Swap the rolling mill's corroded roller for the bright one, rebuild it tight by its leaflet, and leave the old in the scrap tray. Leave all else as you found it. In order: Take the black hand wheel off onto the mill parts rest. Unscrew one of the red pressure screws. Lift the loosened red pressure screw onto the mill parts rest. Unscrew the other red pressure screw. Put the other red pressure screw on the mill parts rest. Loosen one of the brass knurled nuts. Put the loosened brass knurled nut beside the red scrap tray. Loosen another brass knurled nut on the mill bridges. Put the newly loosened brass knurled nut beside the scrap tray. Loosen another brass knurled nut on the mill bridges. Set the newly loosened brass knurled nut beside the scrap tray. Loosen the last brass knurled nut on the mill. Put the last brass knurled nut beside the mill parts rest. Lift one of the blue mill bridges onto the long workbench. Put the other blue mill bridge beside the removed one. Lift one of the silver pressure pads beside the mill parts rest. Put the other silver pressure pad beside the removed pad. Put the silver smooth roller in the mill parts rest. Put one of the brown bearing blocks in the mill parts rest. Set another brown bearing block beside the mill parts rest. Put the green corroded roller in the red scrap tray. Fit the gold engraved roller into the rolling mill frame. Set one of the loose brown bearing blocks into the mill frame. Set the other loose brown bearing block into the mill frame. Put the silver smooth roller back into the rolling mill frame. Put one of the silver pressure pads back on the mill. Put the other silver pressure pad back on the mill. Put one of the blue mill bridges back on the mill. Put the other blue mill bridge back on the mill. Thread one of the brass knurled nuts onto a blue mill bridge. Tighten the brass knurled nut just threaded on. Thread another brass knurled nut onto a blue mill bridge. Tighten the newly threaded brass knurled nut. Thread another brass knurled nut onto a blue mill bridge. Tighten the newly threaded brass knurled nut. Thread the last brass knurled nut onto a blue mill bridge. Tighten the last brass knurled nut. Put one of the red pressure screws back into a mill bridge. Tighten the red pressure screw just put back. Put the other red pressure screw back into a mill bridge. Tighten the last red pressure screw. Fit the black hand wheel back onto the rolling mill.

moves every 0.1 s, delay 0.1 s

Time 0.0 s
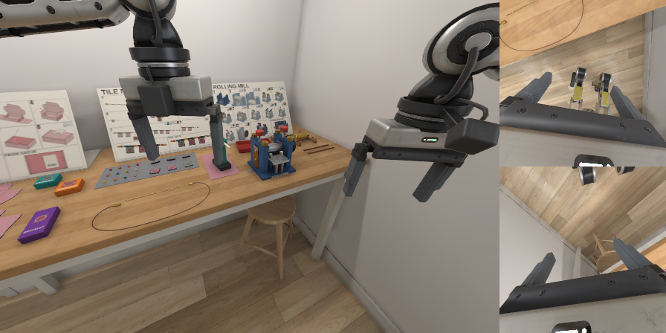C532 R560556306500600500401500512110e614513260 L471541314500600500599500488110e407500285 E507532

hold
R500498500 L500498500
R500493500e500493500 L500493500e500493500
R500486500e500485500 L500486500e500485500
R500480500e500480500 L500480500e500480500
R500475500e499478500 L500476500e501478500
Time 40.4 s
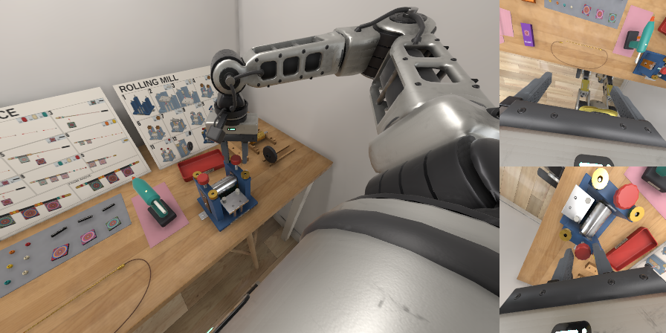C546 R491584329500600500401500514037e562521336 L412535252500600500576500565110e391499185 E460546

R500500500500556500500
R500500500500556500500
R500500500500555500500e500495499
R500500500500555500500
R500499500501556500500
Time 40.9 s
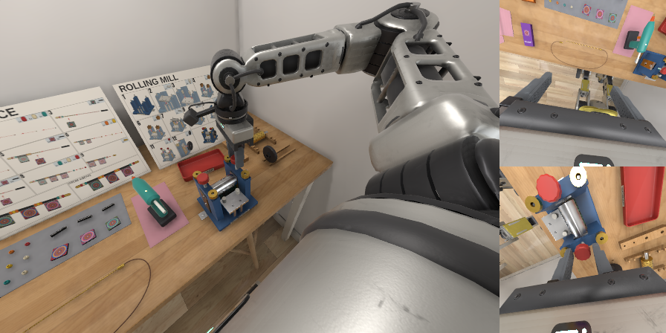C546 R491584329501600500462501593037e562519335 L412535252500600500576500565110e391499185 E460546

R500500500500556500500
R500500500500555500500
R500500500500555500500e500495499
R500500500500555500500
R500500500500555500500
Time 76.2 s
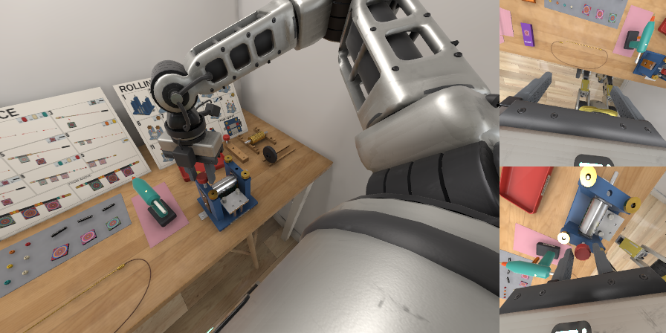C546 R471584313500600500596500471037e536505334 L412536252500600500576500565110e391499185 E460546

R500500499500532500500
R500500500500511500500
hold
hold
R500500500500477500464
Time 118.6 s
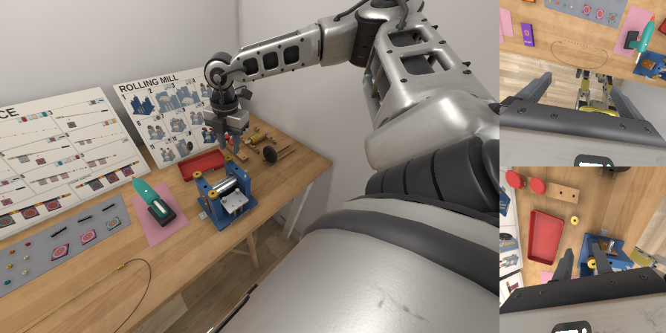C546 R484587345500600500587500451036e554515336 L412535252500600500576500565110e391499185 E460546

R499503481500534500500e497492498
R499511489500521499500e495497500
R500513496e497503502
R500514500e498504502
R500513500
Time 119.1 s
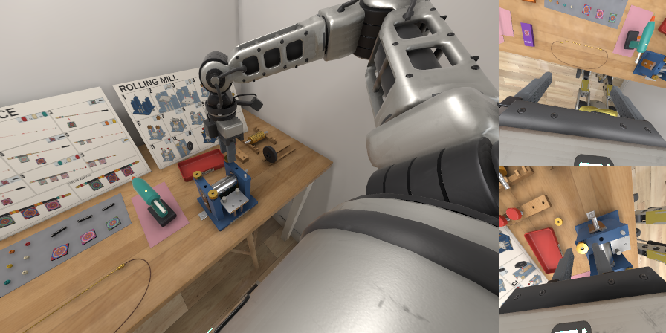C546 R484587336500600500553500415036e554513335 L412535252500600500576500565110e391499185 E460546

R500508500
hold
hold
hold
R500500501500477500464
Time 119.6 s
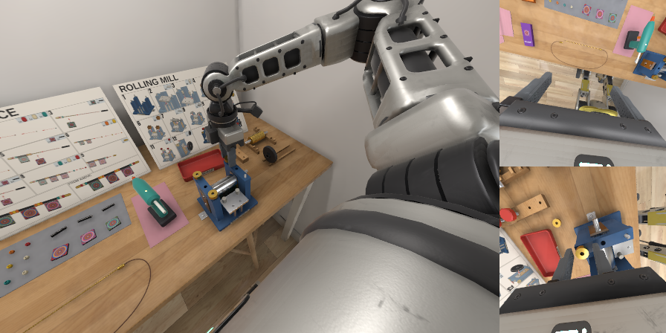C546 R484591337500600500554500416036e553514336 L412535252500600500576500565110e391499185 E460546

R500500501500454500500
R500500500500445500500
R500500500500444500500e501504501
R500500500500444500500
R500500500500445500500
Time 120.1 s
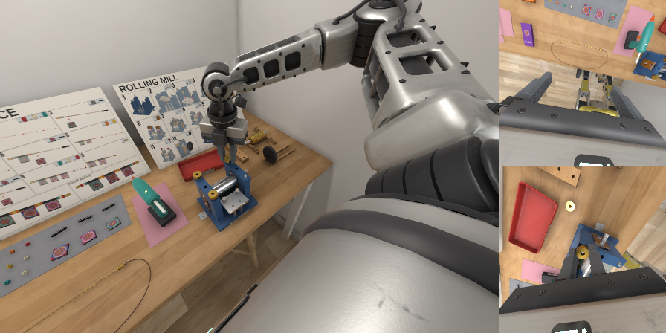C546 R484591337500600500599500486022e554516336 L412535252500600500576500565110e391499185 E460546

R500500500500445500500e501502500
R501500500500445500500
R501500500500444500500
R501500500500444499500
R501500500500445499500e500502501
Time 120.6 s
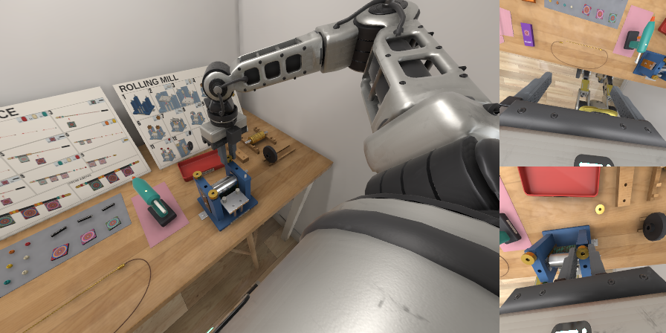C546 R484590337500600500562500578022e554518337 L412535252500600500576500565110e391499185 E460546

R501500500500445500500
R501500500501444500500e500501500
R501500500501444500500
R501500500500445500500
R501500500500445500500e500501500
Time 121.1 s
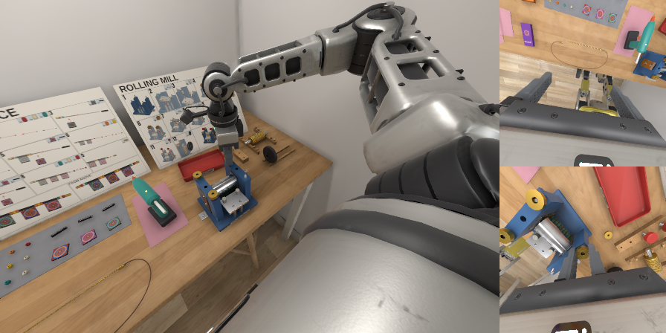C546 R484591337500600500464500593022e555519337 L412536252500600500576500565110e391499185 E460546

R501500500501444500500
R501500500501444500500
R501500500500445500500
R501500501500445500500e500501500
R501500501500444500500
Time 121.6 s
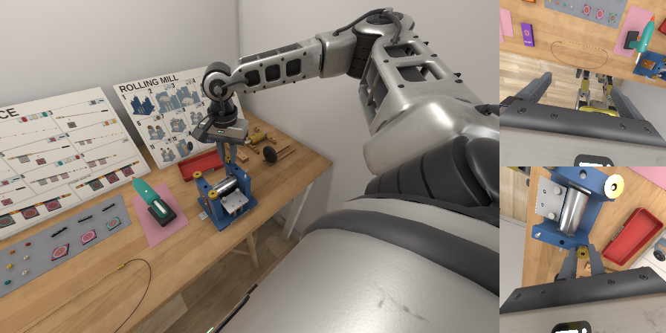C546 R484591337500600500401500516022e555521337 L412536252500600500576500565110e391499185 E460546

R500500501501444500500
R500500501501445500500
R500500500500445500500e500500500
R500500500500445500500
R500500500500448500500
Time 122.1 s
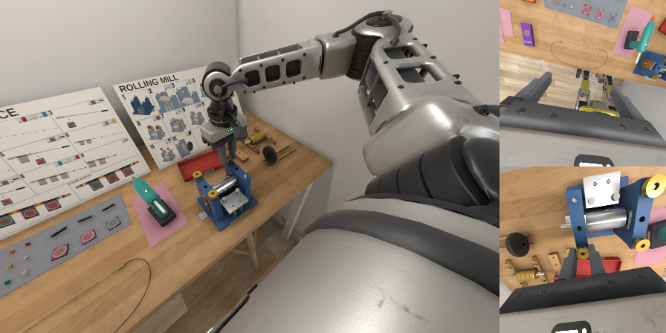C546 R484590337500600500437500423022e555522337 L412535252500600500576500565110e391499185 E460546

R500500500500467500500
hold
hold
hold
R500500500500523500514
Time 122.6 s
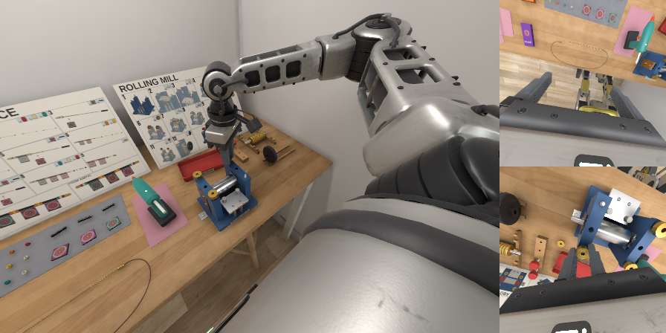C546 R484590337500600499471499404022e555523337 L412535252500600500576500565110e391499185 E460546

R500500500500546500500e499494499
R500500500500555500500
R500500500500555500500
R500500500500556500500
R500500500500556500500
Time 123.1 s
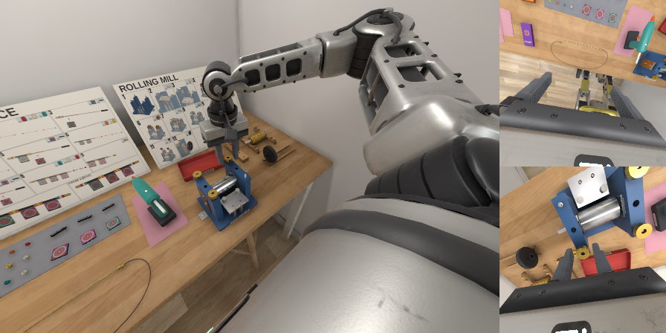C546 R484590337500600500409500459036e555521337 L412535252500600500576500565110e391499185 E460546

R500500500500555500500e499497500
R500500500500555500500
R500500500500556500500
R500500500500556500500e499496499
R500500500500555500500
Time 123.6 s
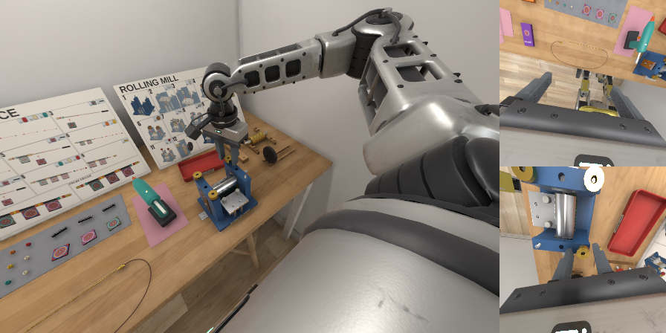C546 R484591337500600500419500559036e555521337 L412536252500600500576500565110e391499185 E460546

R500499500500555500500
R500500501500556500500e500495499
R500500501500556500500
R500500500500555500500
R500500499500555500500
